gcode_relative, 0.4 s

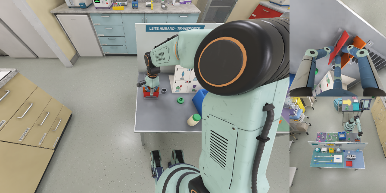R 459 141 67, -1 -1 -100, 100 -6 -1, 24, tips 0 -20 146, 17 10 147, -17 10 147. Base. Head -3 55. Camera 51 206 593, 57 -3 -82, -5 -100 0

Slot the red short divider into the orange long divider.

G91 G1 X0.1 Y0.1 Z-1.8 A0.0 B0.0 C0.0 S13.6
M100 (thumb) 0.0 5.0 -0.1
M100 (index) -5.3 -2.1 -0.1
M100 (middle) 4.9 -3.0 0.0
